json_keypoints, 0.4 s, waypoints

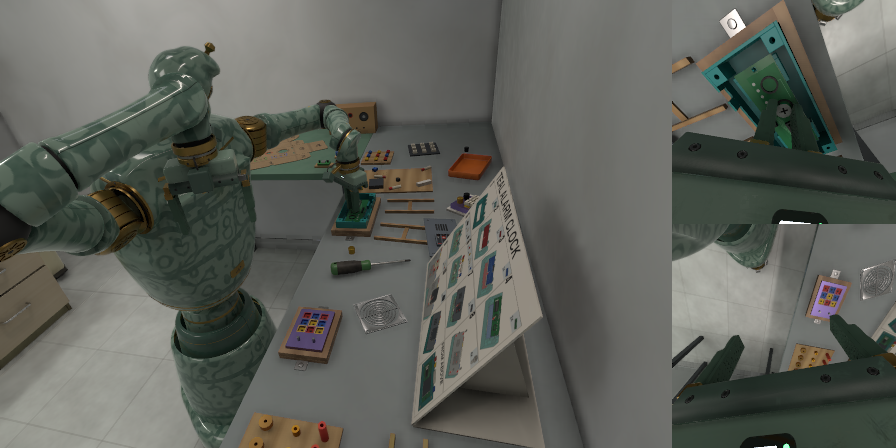R 346 -182 1081, -1 0 -100, 82 57 -1, 110. L 390 303 850, 0 1 -100, -85 53 0, 18. Base. Camera 820 -619 1404, -41 75 -51, 91 40 -12
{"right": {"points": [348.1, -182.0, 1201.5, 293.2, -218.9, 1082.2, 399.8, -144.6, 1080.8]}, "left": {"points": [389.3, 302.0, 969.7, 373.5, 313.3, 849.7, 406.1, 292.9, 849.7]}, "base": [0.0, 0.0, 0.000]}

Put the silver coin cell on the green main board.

{"left": {"points": [388.7, 305.0, 964.3, 375.6, 314.5, 844.2, 404.4, 296.5, 844.5]}, "base": [0.0, -0.1, -0.001]}
